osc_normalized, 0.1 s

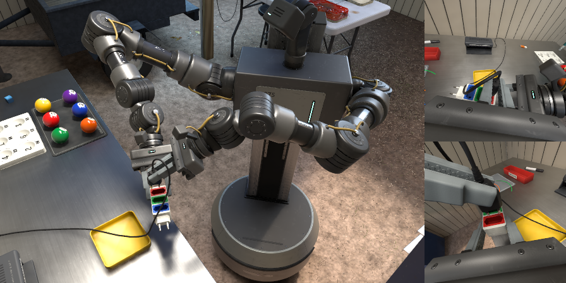R 531 -313 993, 79 35 -50, 41 -91 -1, 41. L 536 -314 1073, 35 -77 -53, -91 -41 0, 13. Camera 1033 -77 1696, -71 -13 -69, -19 98 0

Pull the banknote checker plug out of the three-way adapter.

[-0.018, -0.033, -0.008, 0.000, 0.001, 0.076, 0.43, 0.006, 0.007, 0.005, -0.039, 0.057, 0.021, 1.00]
